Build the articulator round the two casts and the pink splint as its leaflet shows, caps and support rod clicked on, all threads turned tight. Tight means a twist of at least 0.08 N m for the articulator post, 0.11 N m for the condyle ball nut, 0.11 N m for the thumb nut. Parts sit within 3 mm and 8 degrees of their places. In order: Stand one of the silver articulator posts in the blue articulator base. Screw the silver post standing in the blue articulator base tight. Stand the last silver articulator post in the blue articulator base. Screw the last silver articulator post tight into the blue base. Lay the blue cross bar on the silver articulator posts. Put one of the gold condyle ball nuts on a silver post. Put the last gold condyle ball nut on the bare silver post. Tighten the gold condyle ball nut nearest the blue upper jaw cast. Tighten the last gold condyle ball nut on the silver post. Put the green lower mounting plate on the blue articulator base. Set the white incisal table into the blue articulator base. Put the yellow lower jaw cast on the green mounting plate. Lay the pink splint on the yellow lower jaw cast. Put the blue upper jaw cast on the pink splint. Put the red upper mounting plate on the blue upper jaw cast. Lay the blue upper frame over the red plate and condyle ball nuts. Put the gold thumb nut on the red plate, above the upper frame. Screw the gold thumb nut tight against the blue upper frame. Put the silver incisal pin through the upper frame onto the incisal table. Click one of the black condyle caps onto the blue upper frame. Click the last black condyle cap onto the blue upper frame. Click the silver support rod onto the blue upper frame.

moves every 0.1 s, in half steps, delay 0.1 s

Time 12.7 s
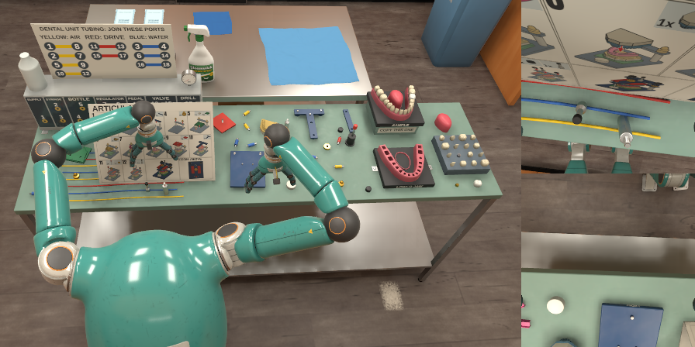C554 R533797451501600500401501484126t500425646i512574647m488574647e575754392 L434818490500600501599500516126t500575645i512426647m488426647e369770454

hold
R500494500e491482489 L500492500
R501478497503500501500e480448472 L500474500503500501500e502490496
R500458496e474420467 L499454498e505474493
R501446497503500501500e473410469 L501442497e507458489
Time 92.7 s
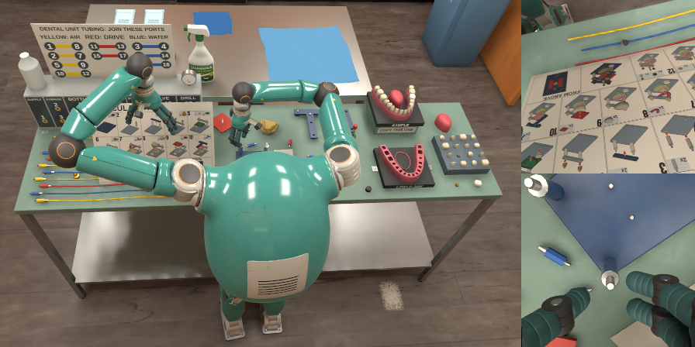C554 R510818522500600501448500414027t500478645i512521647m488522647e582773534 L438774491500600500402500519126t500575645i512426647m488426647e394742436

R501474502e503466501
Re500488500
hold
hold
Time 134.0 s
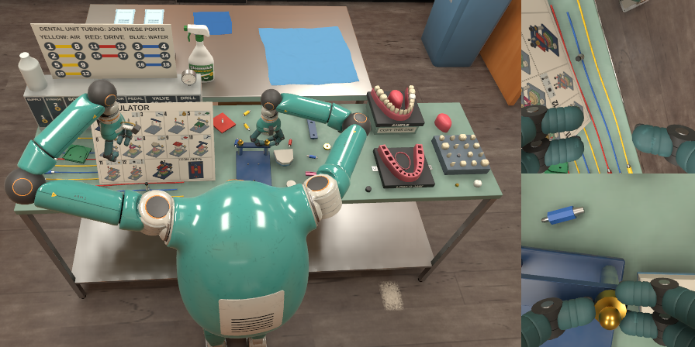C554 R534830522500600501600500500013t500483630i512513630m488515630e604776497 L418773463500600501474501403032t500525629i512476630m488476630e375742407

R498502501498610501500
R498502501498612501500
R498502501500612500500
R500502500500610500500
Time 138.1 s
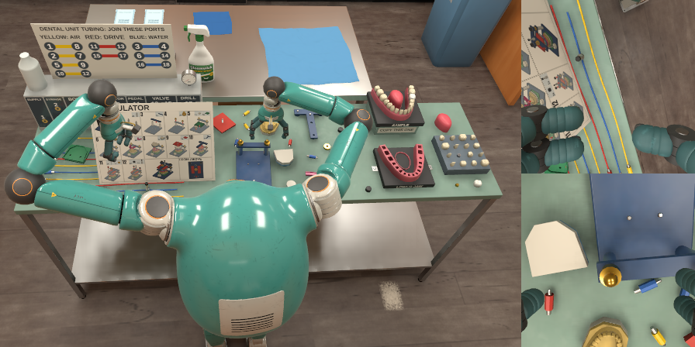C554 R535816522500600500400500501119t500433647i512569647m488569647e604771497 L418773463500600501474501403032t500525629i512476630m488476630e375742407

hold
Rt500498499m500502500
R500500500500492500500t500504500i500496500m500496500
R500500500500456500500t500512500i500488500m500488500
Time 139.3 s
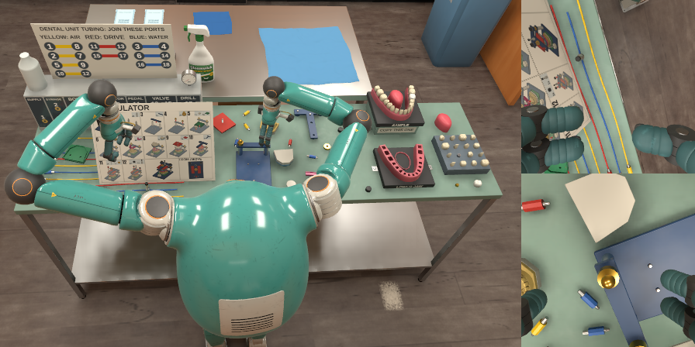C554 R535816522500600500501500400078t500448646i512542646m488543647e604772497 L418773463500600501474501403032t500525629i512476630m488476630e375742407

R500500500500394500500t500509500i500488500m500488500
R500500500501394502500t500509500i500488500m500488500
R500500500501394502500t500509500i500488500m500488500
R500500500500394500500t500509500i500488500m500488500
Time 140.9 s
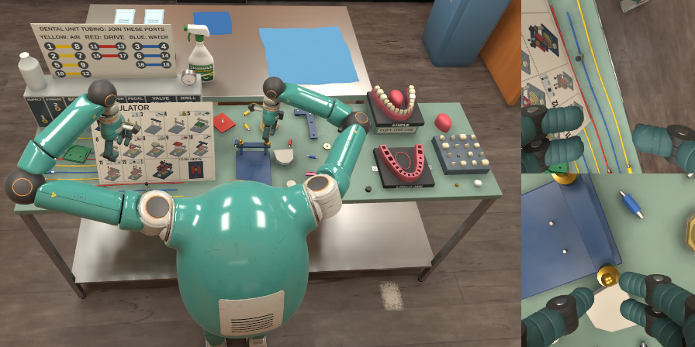C554 R535817522500600500500500600019t500481645i512517646m488517646e603775498 L418773463500600501474501403032t500525629i512476630m488476630e375742407

R500500500500394500500e503490501
R500500500500392500500m500501500e504474500
R500500500501400502500
R500498500501438502500
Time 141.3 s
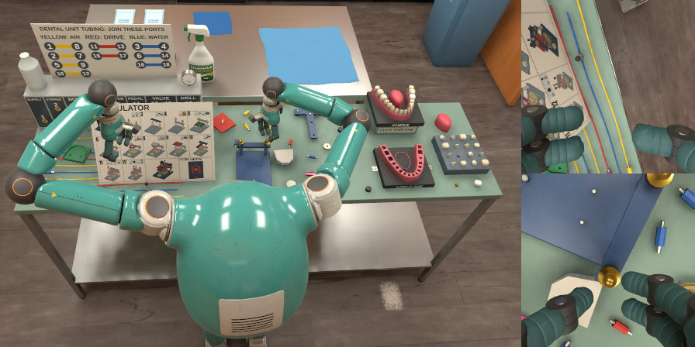C554 R535817522499600500433500574021t500480646i512518647m488518647e604772498 L418773463500600501474501403032t500525629i512476630m488476630e375742407

R500502500500478500500
hold
hold
R499514498500500500500
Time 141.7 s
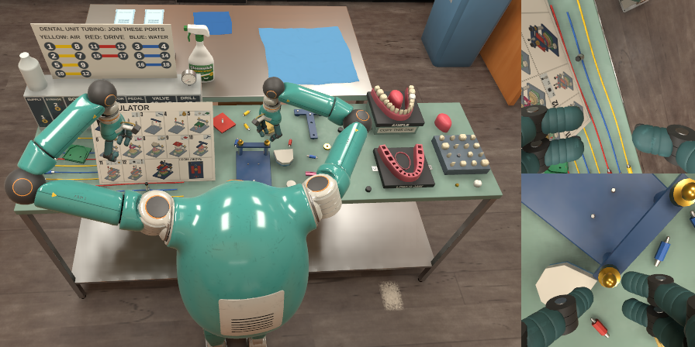C554 R535817522500600500430500571021t500480646i512518647m488518647e604772498 L418773463500600501474501403032t500525629i512476630m488476630e375742407

R500530496502498499500
R502536496502492499500
R502532499500482500500
R501520502500462500500
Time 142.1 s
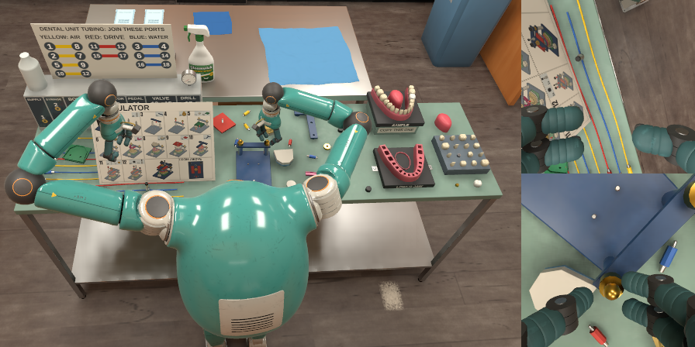C554 R535823521500600501425500566021t500480646i512518647m488518647e605775497 L418773463500600501474501403032t500525629i512476630m488476630e375742407

R500508500500446500500
R500500500500460500500
hold
hold
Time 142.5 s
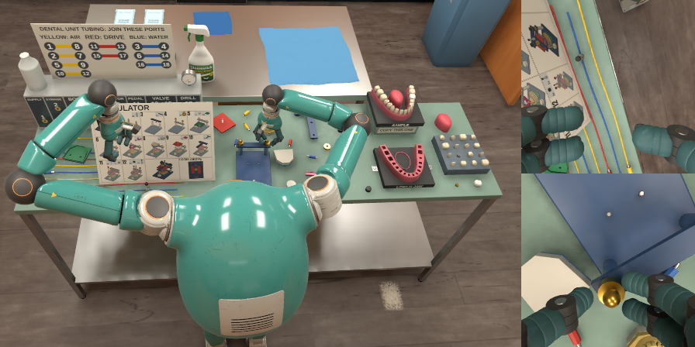C554 R535824521500600501410500544021t500480646i512518647m488518647e605776497 L418773463500600501474501403032t500525629i512476630m488476630e375742407

hold
R501502502t500505500i500495500m500495500
R501502502500502500500
Rt500505500i500495500m500495500
R500500500500504500500t500502499i500498499m500498499
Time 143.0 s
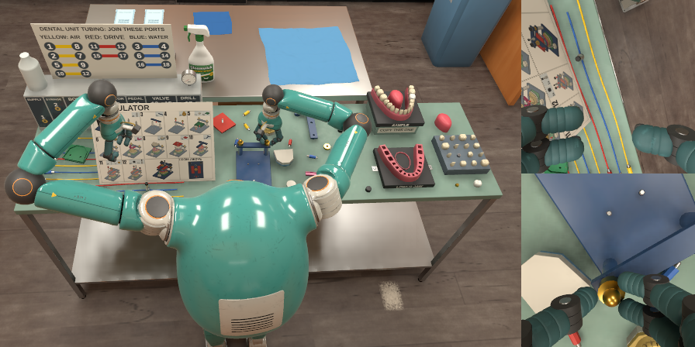C554 R535825522500600501411500546012t500485646i512514647m488514647e605776497 L418773463500600501474501403032t500525629i512476630m488476630e375742407

R500500500500510500500t500506498i500495498m500495498
R500500500500522500500
R499502498500556500500
R499504498500590500500
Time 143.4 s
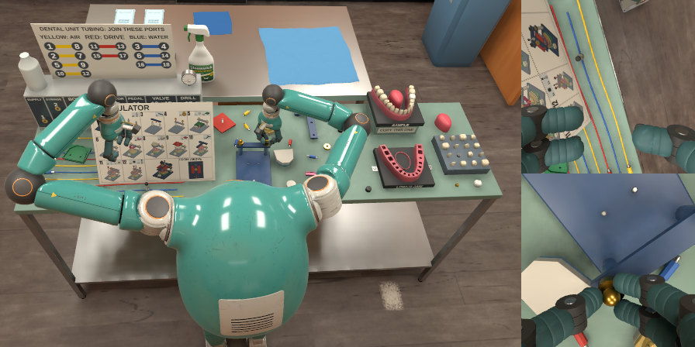C554 R535824522500600501423500563007t500488645i512512646m488512646e605776497 L418773463500600501474501403032t500525629i512476630m488476630e375742407

R499504498500606500500t500504498i500497499m500496499
R499504498500610500500t500505498i500496499
R497506499498612501500t500506498i500495499m500495499e500498500
R497506499498612501500t500507497
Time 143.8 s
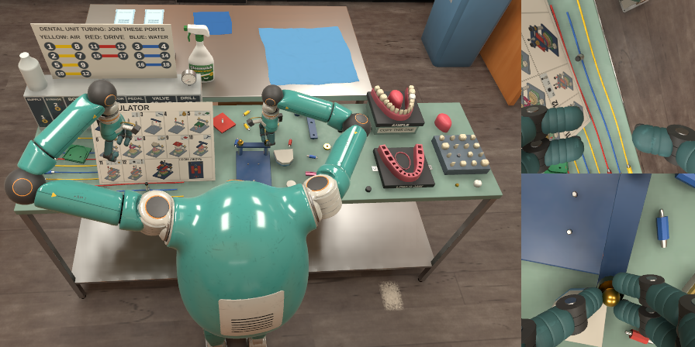C554 R534825521500600501502499600006t500488645i512511646m488511646e604776497 L418773463500600501474501403032t500525629i512476630m488476630e375742407

R497506499500612500500t500508497i500495498m500494498
R497508499500610500500t500509497i500494498m500493498
R497508499498610501500t500510496i500493497
R498506501498610501500i500492497m500492497
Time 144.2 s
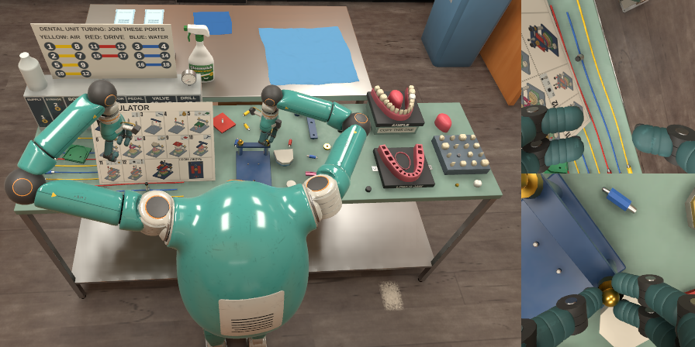C554 R534825522500600501567499574006t500488645i512511646m488511646e604776497 L418773463500600501474501403032t500525629i512476630m488476630e375742407

R498508501498610501500t500511495i500491497m500491497
R498508501498610501500i500492497
R498508501498612501500t500510495
R498508501499612503500t500510496m500492497
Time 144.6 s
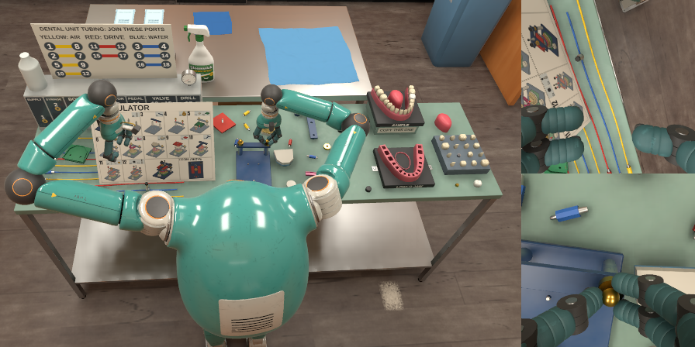C554 R534825522500600501600499501006t500488645i512511646m488511646e603777498 L418773463500600501474501403032t500525629i512476630m488476630e375742407

R499508503501610502500t500509496i500493497
R499508503500610500500
R499508503498610501500e502498499
R501508502499610503500
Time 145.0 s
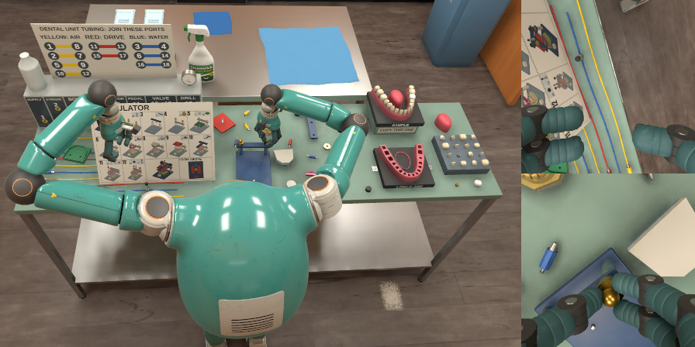C554 R534825522500600500561500421006t500488645i512511646m488511645e603777498 L418773463500600501474501403032t500525629i512476630m488476630e375742407

R501508502501610502500t500511495i500492497m500491497
R501508502501612502500
R501508502500612500500i500491497
R503508501500612500500
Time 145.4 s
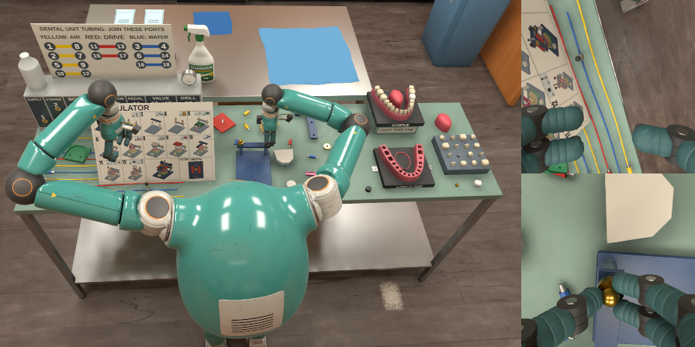C554 R534825522500600500495500400006t500488645i512511646m488511645e604777497 L418773463500600501474501403032t500525629i512476630m488476630e375742407

R503508501500612500500
R503508501500612500500
R502508499500610500500
R502508499500610500500
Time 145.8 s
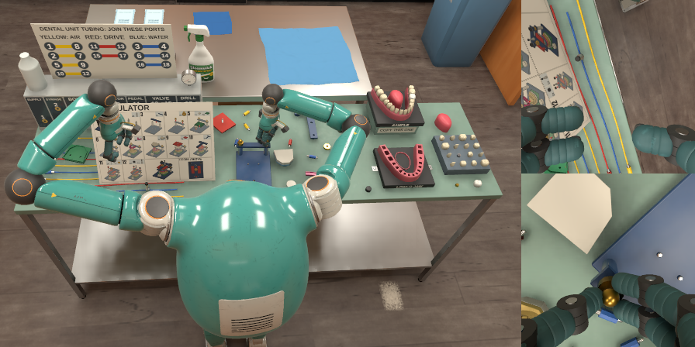C554 R535825522500600500423500436006t500488645i512511646m488511646e604778497 L418773463500600501474501403032t500525629i512476630m488476630e375742407

R502508499500610500500
R502508499500604500500
R502508499502566499500
R502508499499524498500t500510495i500493497m500492497
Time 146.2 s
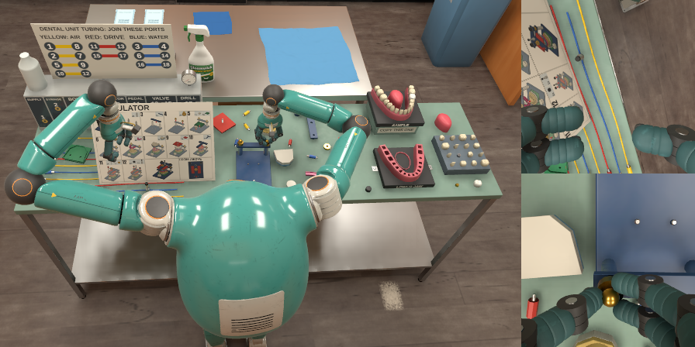C554 R535825522499600501400499499006t500488645i512511646m488511646e605778497 L418773463500600501474501403032t500525629i512476630m488476630e375742407

R502508499499504498500
hold
R502506499t500508497i500494498m500494498
R502504499t500503499i500498499m500498499
R502502499499498498500t500499500i500501500m500501500
R502500499499492498500t500498500i500502500m500502500
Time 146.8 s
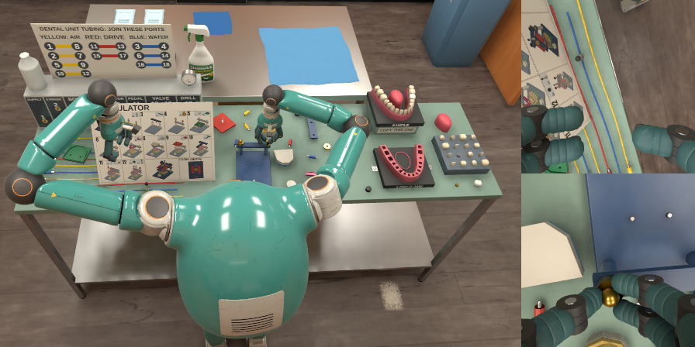C554 R535825522499600501400499501006t500488645i512511646m488511645e604778497 L418773463500600501474501403032t500525629i512476630m488476630e375742407

R500502500500478500500t500496500i500504500m500504500
R500502500500444500500t500496500i500504500m500504500
R501500502500410500500
R499500503500392500500
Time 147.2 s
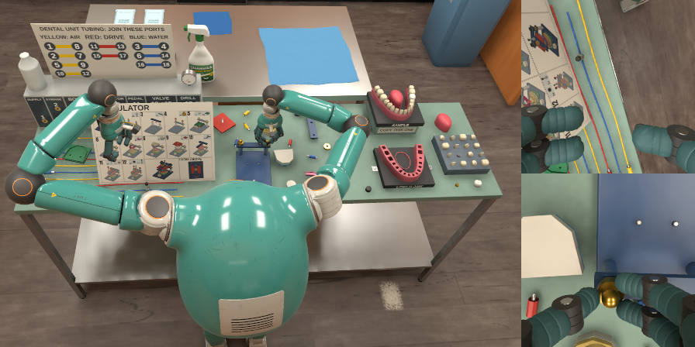C554 R535825522500600500407500463015t500483645i512515646m488515645e604778497 L418773463500600501474501403032t500525629i512476630m488476630e375742407

R498500504500388500500t500499500i500502500m500502500
R497500502502390499500t500498501i500502501m500502501
R498500501502388499500i500502501m500502501
R497502499500390500500
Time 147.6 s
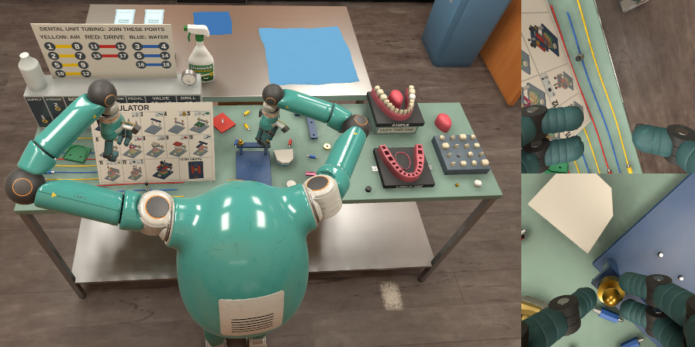C554 R535825522500600501455501411018t500482645i512517646m488517646e604778497 L418773463500600501474501403032t500525629i512476630m488476630e375742407

R497502499500390500500t500499500
R497500499500388500500i500501500
R497500499500388500500
R499500498500390500500
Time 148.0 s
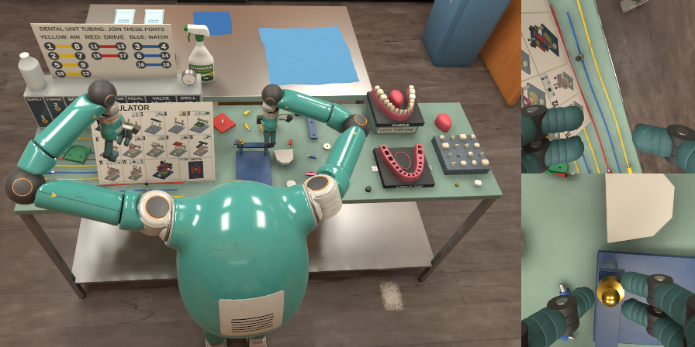C554 R534825522500600501535501406020t500481645i512518647m488518646e604778497 L418773463500600501474501403032t500525629i512476630m488476630e375742407

R499502498502390499500e500492500
R499500498502388499500
R499500498500390500500
R499500498500390500500
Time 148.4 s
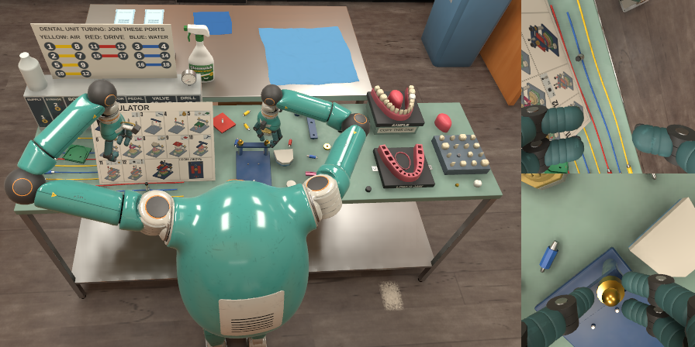C554 R534825522500600501596500471020t500481645i512518647m488518646e604776497 L418773463500600501474501403032t500525629i512476630m488476630e375742407

R499500498500388500500
R501500497500388500500
R502500499500390500500
R502500499502390499500
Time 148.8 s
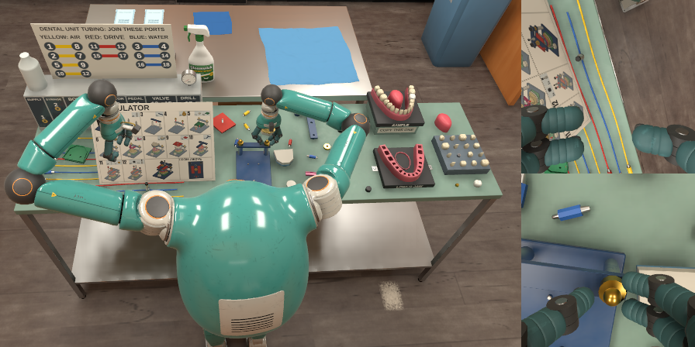C554 R534825521500600500591500542020t500481645i512518647m488518646e604776497 L418773463500600501474501403032t500525629i512476630m488476630e375742407

R502500499502390499500
R503502498500390500500
R503502498500390500500
R503500501500388500500
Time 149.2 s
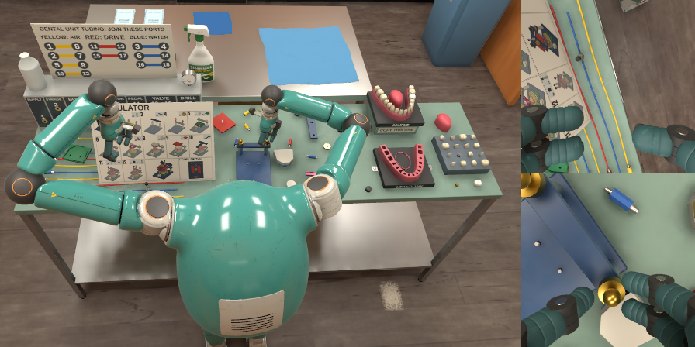C554 R534825521500600501522499598020t500481645i512518647m488518646e604776497 L418773463500600501474501403032t500525629i512476630m488476630e375742407

R501500502500388500500
R503500501499388498500
R503500501500390500500
R501500502500390500500
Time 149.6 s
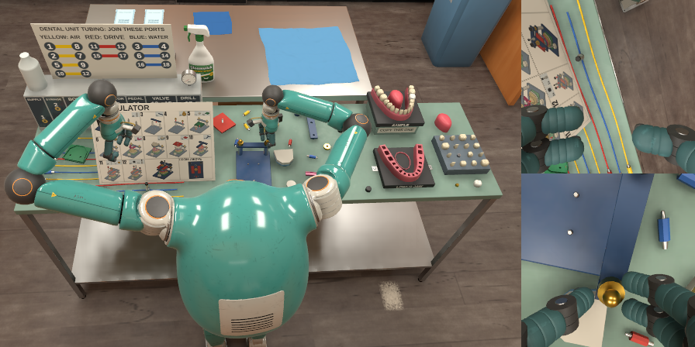C554 R535825521500600500451500587020t500481645i512518647m488518646e605776497 L418773463500600501474501403032t500525629i512476630m488476630e375742407

R501500502502398499500
R500500500502434499500
R500500500500476500500
hold
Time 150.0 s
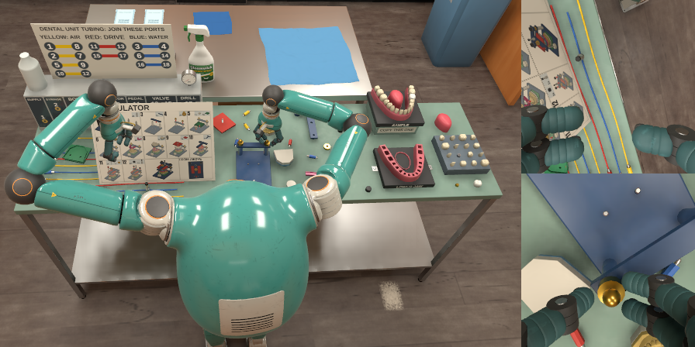C554 R535825521500600501411499546020t500481645i512518647m488518646e605776497 L418773463500600501474501403032t500525629i512476630m488476630e375742407

hold
Rt500504500i500496500m500496500
Ri500495500
R500500500500502500500t500505500m500495500
R500500500500504500500t500501500i500499500m500499500
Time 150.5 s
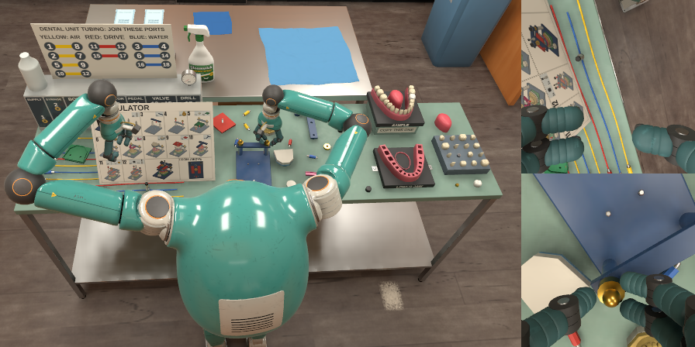C554 R535825522500600501411499546013t500484645i512515647m488514646e605776497 L418773463500600501474501403032t500525629i512476630m488476630e375742407

R500500500500510500500t500504499i500497499m500497499
R500502500500522500500t500505498i500496498m500496498
R499502498500556500500i500496499m500496499
R499502498500590500500
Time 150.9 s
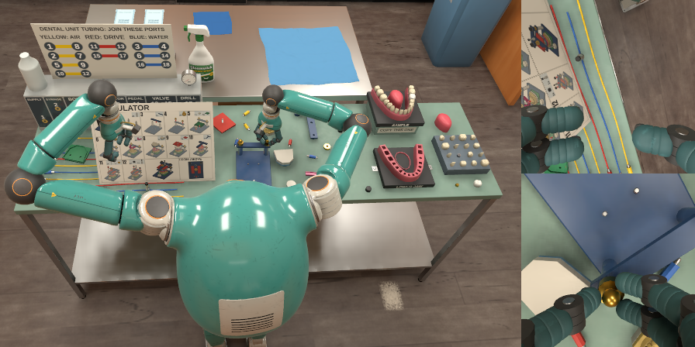C554 R535825522500600501418499557008t500487644i512512645m488512646e605776497 L418773463500600501474501403032t500525629i512476630m488476630e375742407

R499504498500608500500
R499506498498610501500t500504499i500498500m500496499e501498502
R499506498498610501500t500505498i500497499
R499506498498610501500t500506498i500496499m500495499
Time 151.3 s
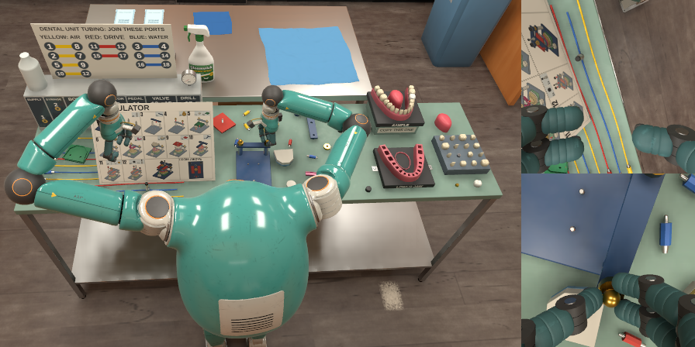C554 R534825521499600501482499598007t500488644i512511646m488512646e605776497 L418773463500600501474501403032t500525629i512476630m488476630e375742407

R497506499500610500500m500494498
R497508499499610498500t500507497i500495498
R500508500497610499500t500508497i500494498m500493498
R500506500498612501500t500509496m500492497
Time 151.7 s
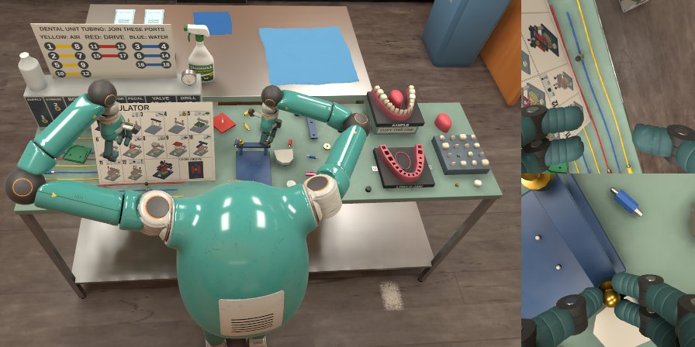C554 R534825522500600501560499580006t500488644i512511646m488512646e604777498 L418773463500600501474501403032t500525629i512476630m488476630e375742407

R500506500498610501500t500510496i500493497
R498508501498610501500
R498508501498610501500t500511495i500492497m500490497
R500506500500612500500
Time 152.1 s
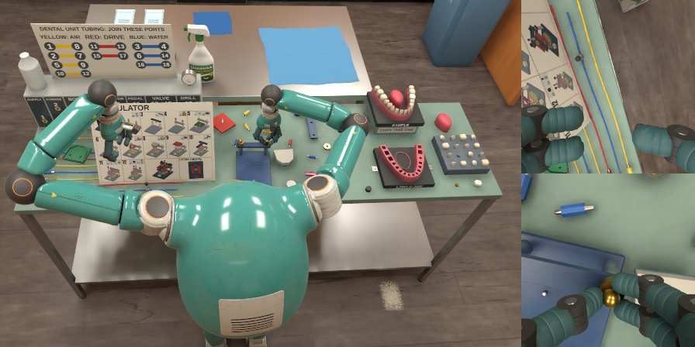C554 R534825522500600501599500511006t500489644i512511645m488512646e603777498 L418773463500600501474501403032t500525629i512476630m488476630e375742407

R500506500500612500500t500513494i500490496m500489496
R500508500499610503500
R500508500499610503500
R500508500500610500500e502498499
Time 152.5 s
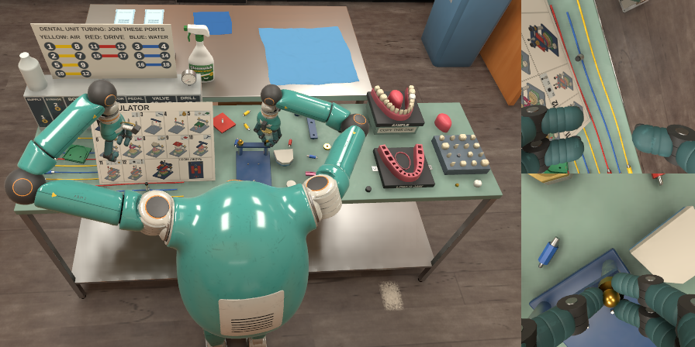C554 R534825522500600501576501435005t500489644i512511645m488511646e604778498 L418773463500600501474501403032t500525629i512476630m488476630e375742407

R500508500500610500500
R501508502501610502500t500512495i500491497m500490496
R503508501501612502500
R502508499500612500500
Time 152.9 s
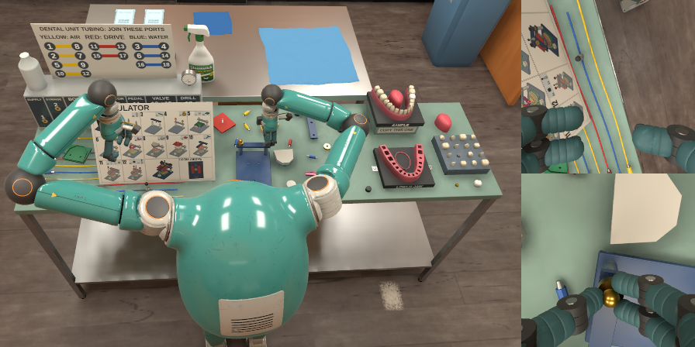C554 R535825522500600501505501400005t500489644i512511645m488512646e604777497 L418773463500600501474501403032t500525629i512476630m488476630e375742407

R502508499498612501500
R502508499500610500500i500492497
R502508499500610500500t500511495m500491497
R502508499500612500500
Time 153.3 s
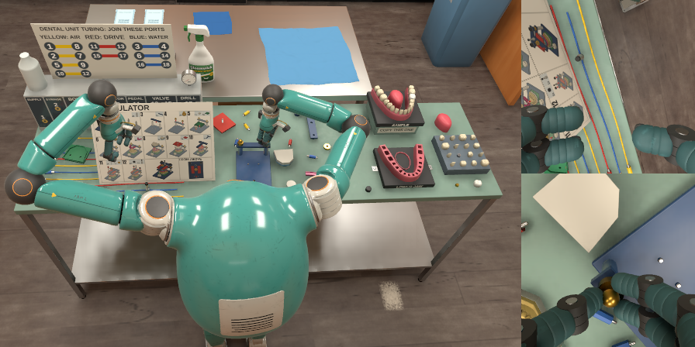C554 R535825522500600500430500429005t500489644i512511646m488511646e604778497 L418773463500600501474501403032t500525629i512476630m488476630e375742407

R502508499500610500500
R502508499500602500500
R502508499500566500500
hold
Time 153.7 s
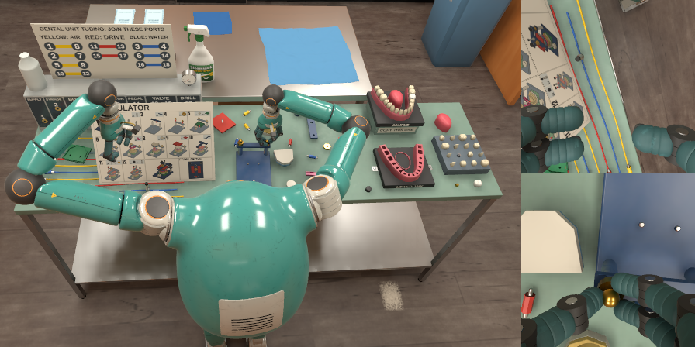C554 R535825522499600501400499499005t500489644i512511646m488511646e605779497 L418773463500600501474501403032t500525629i512476630m488476630e375742407

R500508500499504498500t500510496
hold
Ri500493498m500492497
Rt500508497i500495498m500494498
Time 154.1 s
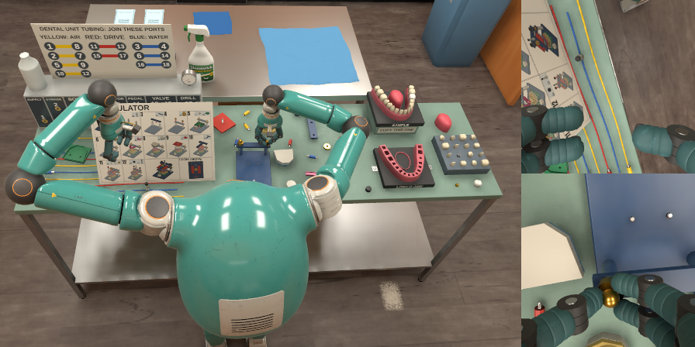C554 R535825522499600501400499501006t500488644i512511646m488511646e604779497 L418773463500600501474501403032t500525629i512476630m488476630e375742407

R502504499t500503499i500498499m500498499
R502502499500496500500t500499500i500501500m500501500
R500502500500490500500t500498500i500502500m500502500
R500502500499480498500t500496500i500504500m500504500
R501502502499446498500t500496500i500504500m500505500
R499502503500412500500
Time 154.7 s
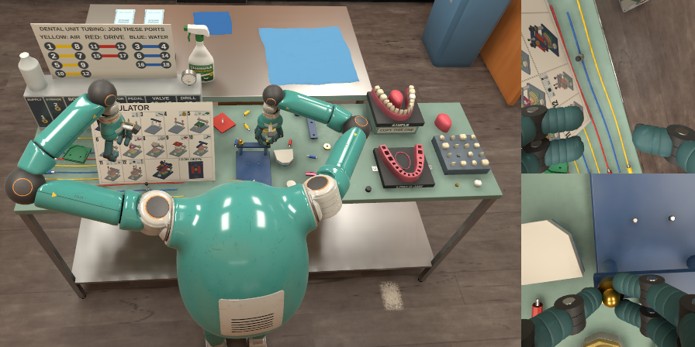C554 R535825522500600500402500481012t500485645i512514646m488514646e604779497 L418773463500600501474501403032t500525629i512476630m488476630e375742407

R499500503500398500500i500502500
R498500501502396499500t500498500i500502500
R498500501500396500500i500502501m500501501
R498500501500394500500t500498501i500502501m500501501
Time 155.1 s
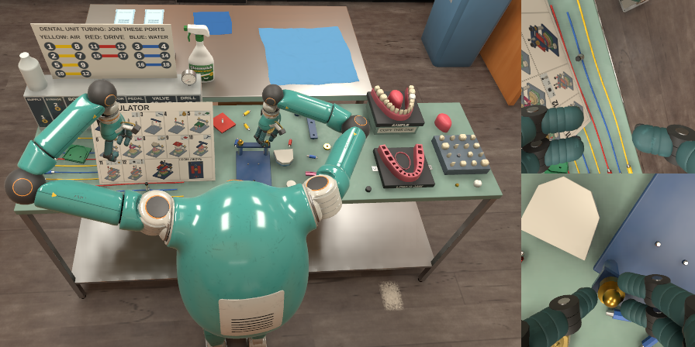C554 R535825522500600500442500418017t500482645i512516646m488517646e604779497 L418773463500600501474501403032t500525629i512476630m488476630e375742407

R498500501500394500500i500502501
R497500499500394500500m500501500
R497500499500394500500
R497502499500394500500
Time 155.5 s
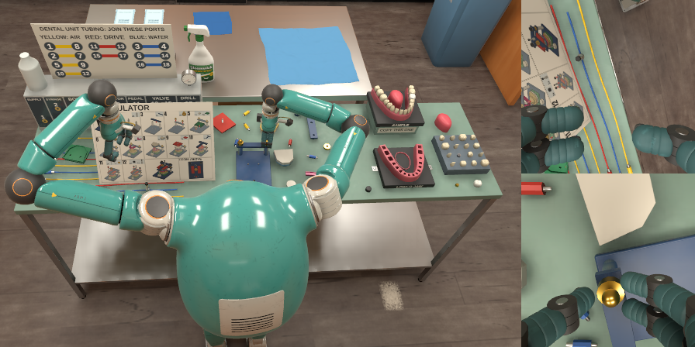C554 R534825522500600500517500401020t500481646i512518647m488518647e604778498 L418773463500600501474501403032t500525629i512476630m488476630e375742407

R497502499500394500500
R499502498500394500500e500492500
R499500498500396500500
R499500498500396500500
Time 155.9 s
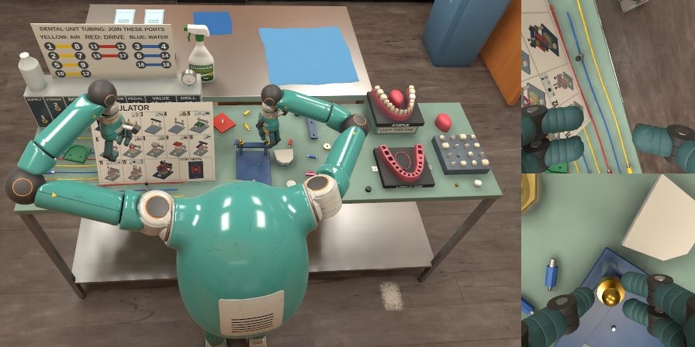C554 R534825522500600500575500434020t500481646i512518647m488518647e604777498 L418773463500600501474501403032t500525629i512476630m488476630e375742407

R499500498500394500500
R499500498500394500500
R501500497500394500500
R501500497500396500500
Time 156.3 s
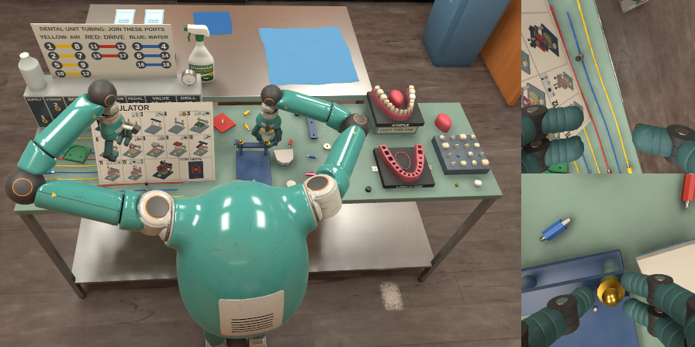C554 R534825522500600500600500506020t500481646i512518647m488518647e603777498 L418773463500600501474501403032t500525629i512476630m488476630e375742407

R502500499500394500500
R502500499500402500500
R500500500500438500500
R500500500500478500500
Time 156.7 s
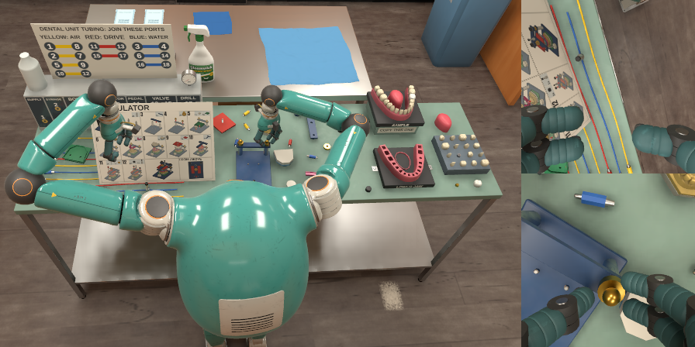C554 R534825521500600500571500571020t500481646i512518647m488518647e604777497 L418773463500600501474501403032t500525629i512476630m488476630e375742407

hold
hold
Rt500505500i500495500m500495500
hold
R500500500500502500500t500505500i500495500m500495500
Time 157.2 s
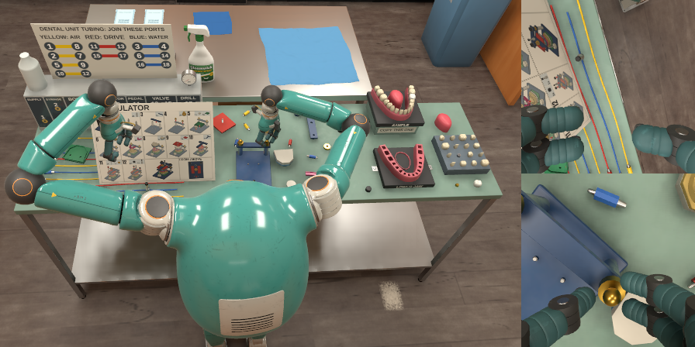C554 R534825521500600500568500573013t500485646i512515647m488515647e604777497 L418773463500600501474501403032t500525629i512476630m488476630e375742407

R500500500500504500500t500505500i500495500m500495500
R500500500500510500500t500505500i500494500m500495500
R500502500500518500500t500501500m500499500
R500506500500534500500t500499500i500493500
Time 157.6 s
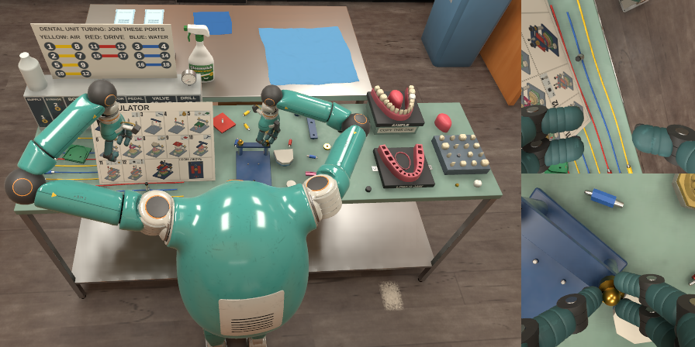C554 R534825521500600501573499568008t500487646i512512647m488512647e604777497 L418773463500600501474501403032t500525629i512476630m488476630e375742407

R500508500500552500500i500493499
R500512500498576501500t500507497i500495497m500495498
R499514498498596501500t500508497i500496497
R499516498498604501500i500497498
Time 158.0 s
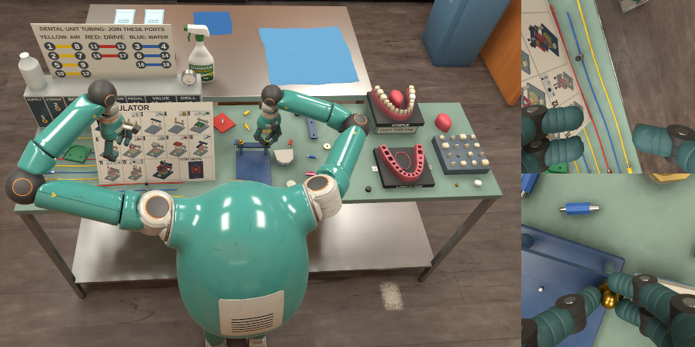C554 R534825522500600501598500522006t500487645i512508646m488512646e604777497 L418773463500600501474501403032t500525629i512476630m488476630e375742407

R499518498498604501500
R499518498498606501500
R499518498498606501500
R499518498498606501500e500504500
